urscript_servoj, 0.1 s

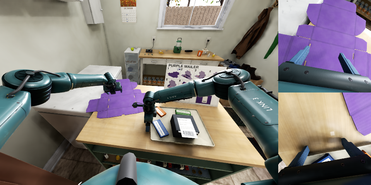R joints 90 22 -119 91 -91 61 -10, 457 -94 14, 1 0 -100, 98 -18 1, 100. L joints 94 13 -122 58 -100 46 64, 693 129 95, 54 5 -84, 11 -99 1, 90. Torso joints 481. Base. Camera 115 -8 541, 78 -7 -63, -9 -100 0
servoj([1.5791, 0.3911, -2.0856, 1.5941, -1.5824, 1.0574, -0.1817]) # right
rq_move(23) # right
servoj([1.6377, 0.2223, -2.1378, 1.0108, -1.7480, 0.8036, 1.1170]) # left
rq_move(46) # left
set_torso([0.481])
set_base([0.000, 0.000, 0.0000])

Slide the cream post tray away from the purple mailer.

servoj([1.5881, 0.3945, -2.0943, 1.6005, -1.5768, 1.0519, -0.1824]) # right
servoj([1.6412, 0.2240, -2.1386, 1.0157, -1.7487, 0.8044, 1.1164]) # left
set_torso([0.480])
set_base([0.000, 0.000, -0.0001])
